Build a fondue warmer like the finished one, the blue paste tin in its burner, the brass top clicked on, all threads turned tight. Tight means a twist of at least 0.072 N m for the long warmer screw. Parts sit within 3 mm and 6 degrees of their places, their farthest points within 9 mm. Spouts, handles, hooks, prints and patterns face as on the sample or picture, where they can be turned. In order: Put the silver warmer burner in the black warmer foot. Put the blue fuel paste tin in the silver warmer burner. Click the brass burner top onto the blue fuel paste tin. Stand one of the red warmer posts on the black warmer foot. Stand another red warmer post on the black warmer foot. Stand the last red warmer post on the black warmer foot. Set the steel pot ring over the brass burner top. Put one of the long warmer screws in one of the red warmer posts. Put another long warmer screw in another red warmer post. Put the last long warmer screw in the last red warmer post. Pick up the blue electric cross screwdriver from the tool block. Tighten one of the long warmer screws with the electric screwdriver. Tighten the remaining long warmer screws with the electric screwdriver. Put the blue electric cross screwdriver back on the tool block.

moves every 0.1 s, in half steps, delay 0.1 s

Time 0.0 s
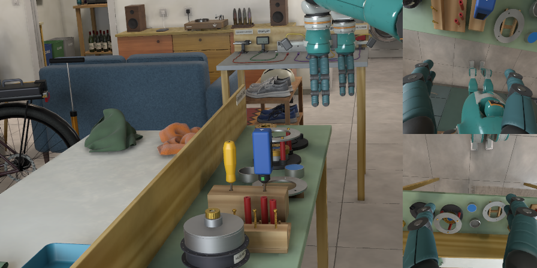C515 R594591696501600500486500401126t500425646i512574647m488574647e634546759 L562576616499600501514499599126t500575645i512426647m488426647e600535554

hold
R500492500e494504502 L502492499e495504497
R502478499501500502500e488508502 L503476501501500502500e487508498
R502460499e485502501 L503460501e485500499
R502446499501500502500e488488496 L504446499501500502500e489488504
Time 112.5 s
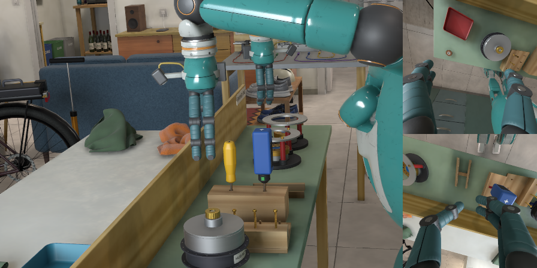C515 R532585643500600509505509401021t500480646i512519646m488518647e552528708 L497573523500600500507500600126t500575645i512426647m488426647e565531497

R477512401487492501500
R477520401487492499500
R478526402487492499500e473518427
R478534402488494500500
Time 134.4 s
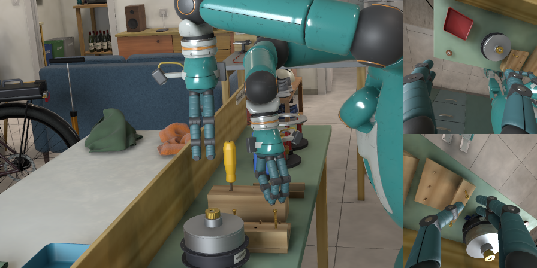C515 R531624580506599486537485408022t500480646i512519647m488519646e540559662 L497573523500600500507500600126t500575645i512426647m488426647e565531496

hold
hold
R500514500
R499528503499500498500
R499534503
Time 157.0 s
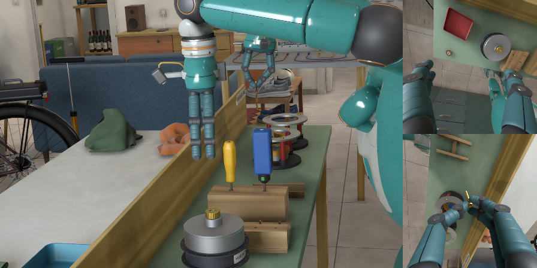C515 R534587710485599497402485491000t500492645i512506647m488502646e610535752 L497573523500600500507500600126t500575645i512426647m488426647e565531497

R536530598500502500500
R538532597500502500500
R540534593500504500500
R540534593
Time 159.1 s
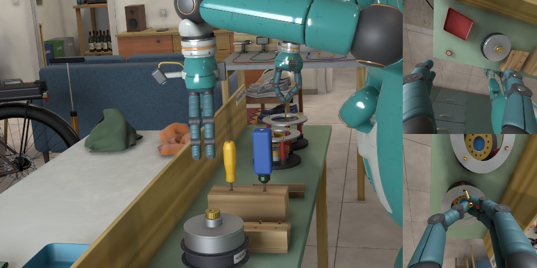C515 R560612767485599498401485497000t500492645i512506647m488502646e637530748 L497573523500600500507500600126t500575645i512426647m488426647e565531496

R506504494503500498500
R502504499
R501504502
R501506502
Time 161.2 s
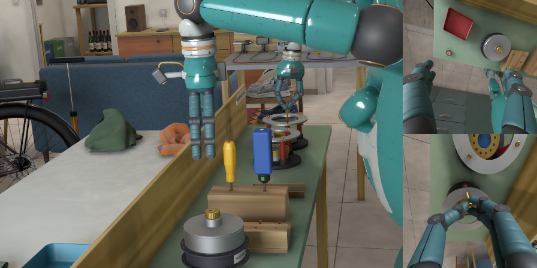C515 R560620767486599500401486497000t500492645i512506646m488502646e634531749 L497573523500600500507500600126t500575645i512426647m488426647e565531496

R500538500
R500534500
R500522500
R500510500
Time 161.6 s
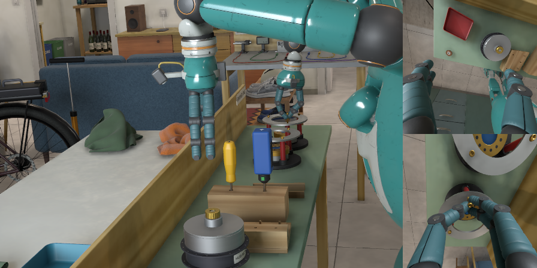C515 R560628767486599500401486497000t500492645i512506646m488502646e632532750 L497573523500600500507500600126t500575645i512426647m488426647e565531496

R500502500
hold
hold
Rt500501500i500499500m500499500
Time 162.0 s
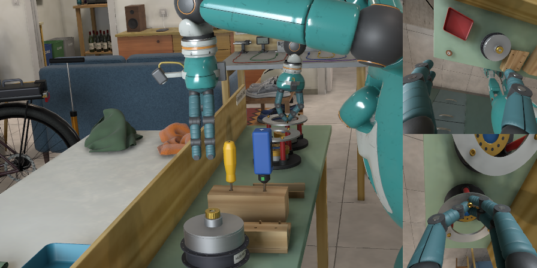C515 R560628767486599500401486497000t500492645i512506646m488502646e631532750 L497573523500600500507500600126t500575645i512426647m488426647e565531496

R500498500t500499500i500499500m500499500
R500496500t500498500i500502500m500502500
Rt500497500i500503500m500503500
Rt500496500i500504500m500505500
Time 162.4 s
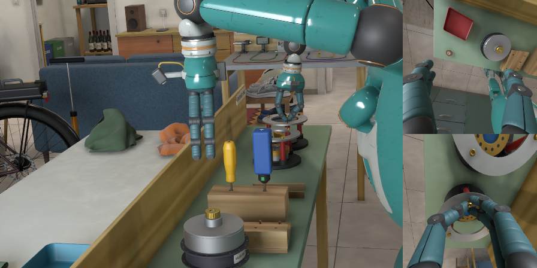C515 R560628767486599500401486497000t500491645i512507647m488503646e632532750 L497573523500600500507500600126t500575645i512426647m488426647e565531496

Rt500492500i500508500m500511500
Rt500491500i500509500m500513500
hold
Rt500497500
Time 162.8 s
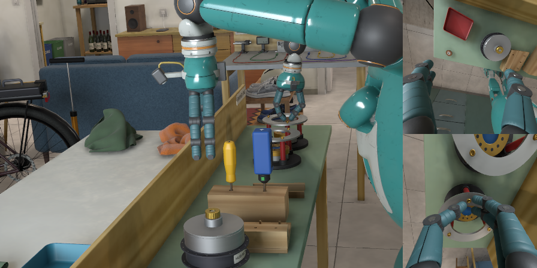C515 R560628767486599500401486497015t500483645i512515647m488514646e632532750 L497573523500600500507500600126t500575645i512426647m488426647e565531496

R500498500
R500494500i500501500
R500490496t500496500i500505500m500505501
R495482477500494500500t500488500i500513500m500513501
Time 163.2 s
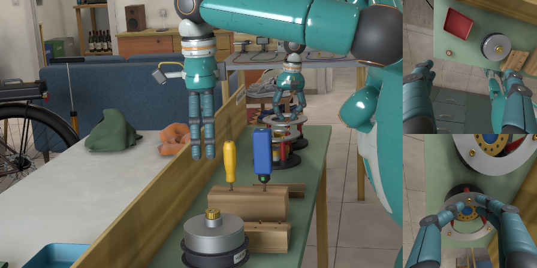C515 R560627767486599500401486497020t500481645i512518647m488518646e632532750 L497573523500600500507500600126t500575645i512426647m488426647e565531496

R489474453499488498500t500480500i500521500m500521500
R485468427499480498500t500481500i500519500m500519500
R478466410501476497500
R478468405501476497500
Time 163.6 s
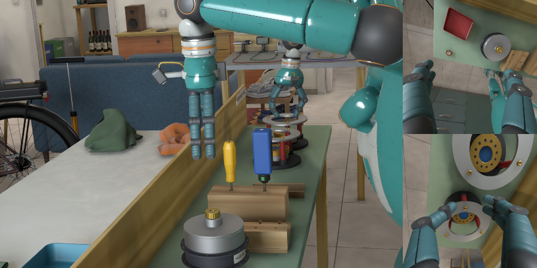C515 R558621755487599498402487485058t500462646i512537647m488537647e633531749 L497573523500600500507500600126t500575645i512426647m488426647e565531497

R477470403501474497500i500503500
R478470402500474496500
R478470402498474497500m500501500
R477470403499474498500
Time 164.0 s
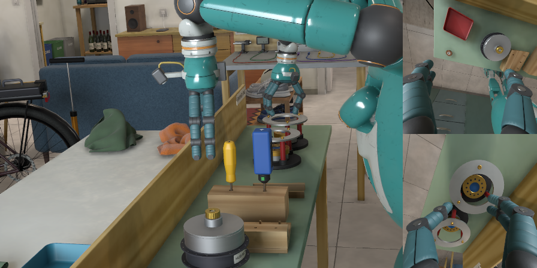C515 R553614733490599497406490467065t500458646i512541647m488540647e628532751 L497573523500600500507500600126t500575645i512426647m488426647e565531497

R476470402501474497500
R478472402501474497500
R478472402501474497500
R477472401501474497500e418512497 Le498500501
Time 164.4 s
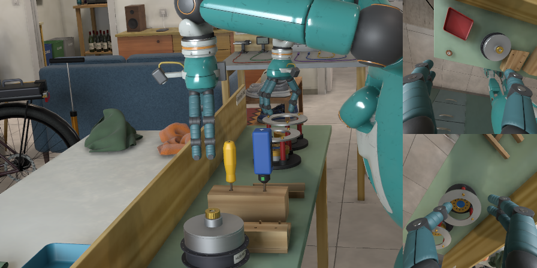C515 R549608712493600496415492448065t500458646i512541647m488541647e614536752 L497573523500600500507500600126t500575645i512426647m488426647e565531497

R477472403501474497500
R477470401501474497500
R477474401501474497500
R476474402501474497500
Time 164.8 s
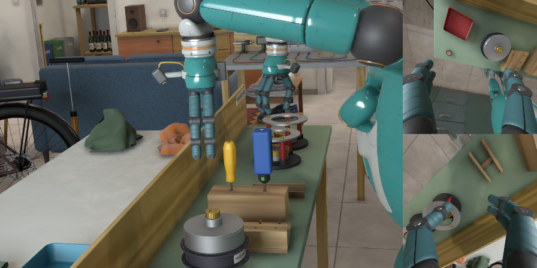C515 R544601690496600496426494433065t500458646i512541647m488541647e593538748 L497573523500600500507500600126t500575645i512426647m488426647e565531497

R477476401501474497500
R477476401501476497500e403494443
R477476401501474497500
R477476401502474499500
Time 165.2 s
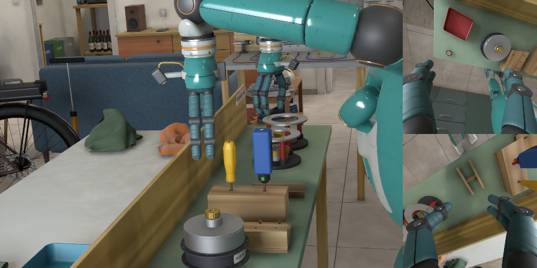C515 R539596668499600497441496419065t500458646i512541647m488541647e571538736 L497573523500600500507500600126t500575645i512426647m488426647e564531497

R477478401502474499500
R478480398502474499500
R477482401502474499500
R478488405500474500500e449490412
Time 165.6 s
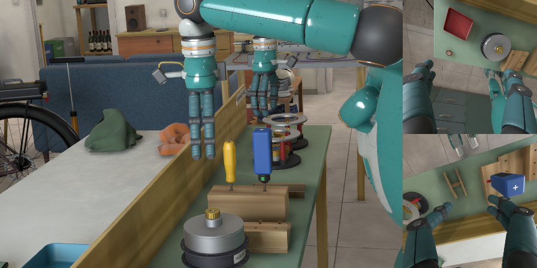C515 R535591646501600498458499409065t500458646i512541647m488541647e554537717 L497573523500600500507500600126t500575645i512426647m488426647e565531496

R481494410500476500500
R485504431500482500500
R490514454502488499500
R494512480
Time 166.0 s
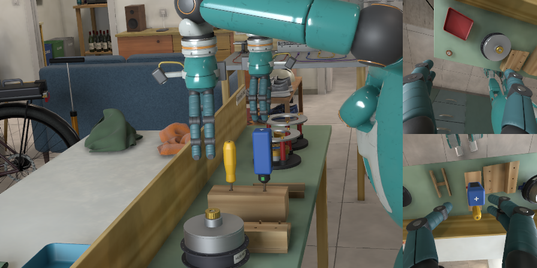C515 R531591629502600499473500404065t500458646i512541647m488541647e547537701 L497573523500600500507500600126t500575645i512426647m488426647e565531497

hold
R501500502498500501500
hold
R500500500
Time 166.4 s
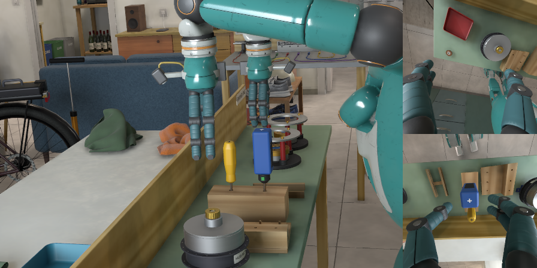C515 R531592627501600499475500403065t500458646i512541647m488541647e546537701 L497573523500600500507500600126t500575645i512426647m488426647e565531497

hold
hold
R497516502499500498500
R494536502
R496554500499500498500
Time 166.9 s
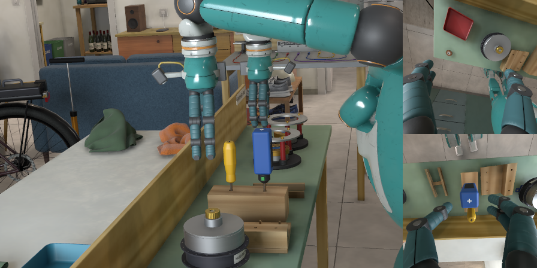C515 R530594627502600499475499403065t500458646i512541647m488541647e546539701 L497573523500600500507500600126t500575645i512426647m488426647e565531497

R500562500
R503566501
R503564501
R503564501e496530500
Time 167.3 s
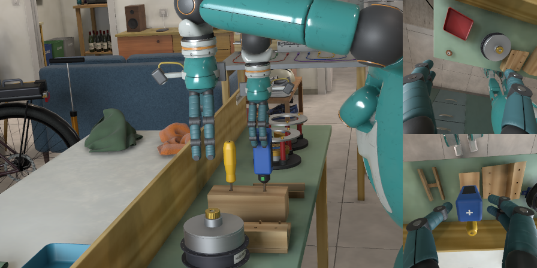C515 R530608627503600499475499403065t500458646i512541647m488541647e545547702 L497573523500600500507500600126t500575645i512426647m488426647e565531497

R502562499e496528498
R500548500e497524499
R500534500
R500518500
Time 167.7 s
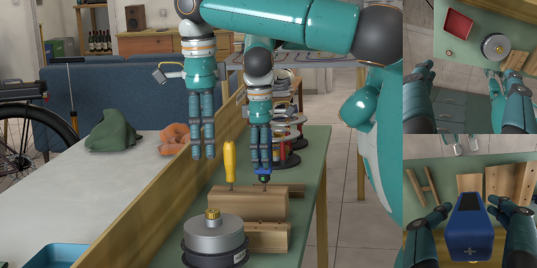C515 R531619627503600499475499403065t500458646i512541647m488541647e544553702 L497573523500600500507500600126t500575645i512426647m488426647e565531497

hold
hold
Rt500504500i500496500m500496500
Rt500505500i500495500m500495500
Rt500505500
